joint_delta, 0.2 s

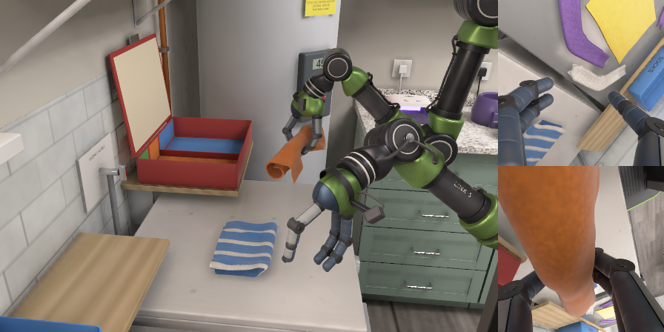R joints -1 2 131 -1 -96 -152, 477 -179 177, 2 29 -96, -92 37 9, 15, tips 0 -29 145, 12 1 146, -12 4 147. L joints -1 -13 139 -41 -69 -145, 463 324 194, 36 31 -88, 68 56 47, 69, tips 0 43 145, 12 -42 147, -12 -43 147. Torso joints 670. Base. Camera 488 916 628, 11 -90 -42, -99 -13 1

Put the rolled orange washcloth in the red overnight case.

R507534485473479530485t500507499i500495498m500494497 L500500500500500500501t500500500i500500500m500500500 B500500500
